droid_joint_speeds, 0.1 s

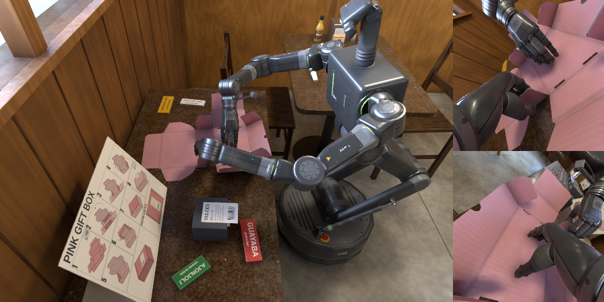R joints 75 32 -66 91 88 -67 -33, 520 -44 16, 2 1 -100, 11 99 1, 88, tips 15 -3 126, 20 96 127, 3 104 125, -12 102 121, -28 101 104. L joints 82 23 -61 56 104 -72 -78, 645 87 42, 19 -16 -97, 11 98 -14, 19, tips 15 -30 124, 21 -64 125, 4 -63 125, -13 -63 122, -28 -65 109. Torso joints 172. Base. Camera 690 922 899, -10 -71 -70, -99 15 0

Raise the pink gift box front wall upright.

[0.00, 0.00, 0.00, 0.01, 0.00, 0.00, 0.01, 0.24, 0.000, 0.000, 0.000, 0.000, 0.000, 0.000, 0.000, 0.000, 0.000, 0.000, 0.000, 0.000, 0.000, 0.000, 0.000, 0.02, -0.03, 0.01, -0.05, 0.01, -0.04, -0.05, 0.85, 0.000, 0.000, 0.000, 0.000, 0.017, 0.000, 0.000, 0.020, 0.000, 0.000, 0.000, 0.000, 0.004, 0.016, 0.000, 0.000, 0.000, 0.000, 0.00]
